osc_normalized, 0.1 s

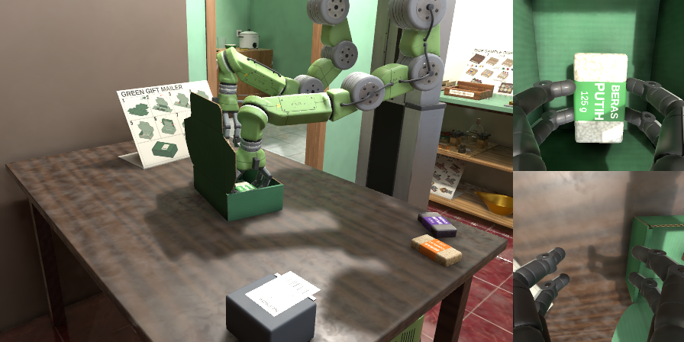R 453 -234 139, 9 0 -100, -1 100 0, 76, tips 18 -46 146, 18 46 147, -18 46 147, -18 -46 146. L 499 29 46, 0 -22 -98, -100 -1 0, 51, tips 18 35 141, 18 -31 131, -18 -32 133, -18 35 135. Base. Camera 1003 1071 544, -43 -83 -35, -89 45 2

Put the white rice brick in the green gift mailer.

[0.000, 0.000, 0.000, 0.000, 0.000, 0.000, -0.22, 0.000, 0.000, 0.000, 0.000, 0.000, 0.000, 0.000, 0.000, 0.000, 0.000, 0.000, 0.000, 0.000, 0.000, 0.000, 0.000, 0.000, 0.000, 0.43, 0.000, 0.069, 0.022, 0.000, -0.078, 0.041, 0.000, -0.072, 0.025, 0.000, 0.081, 0.029, 0.000, 0.000, 0.000]
